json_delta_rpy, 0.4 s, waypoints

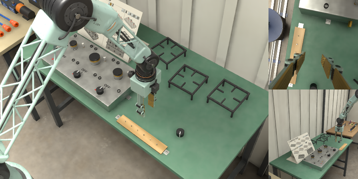R 725 -136 98, -1 2 -100, 100 6 -1, 61. Camera 22 -810 1435, 43 46 -78, 67 -74 -6

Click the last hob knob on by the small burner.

{"arm": {"position": {"x": 30.8, "y": -151.5, "z": -15.6}, "rotation": {"roll": -1.1, "pitch": -0.3, "yaw": -0.1}}}
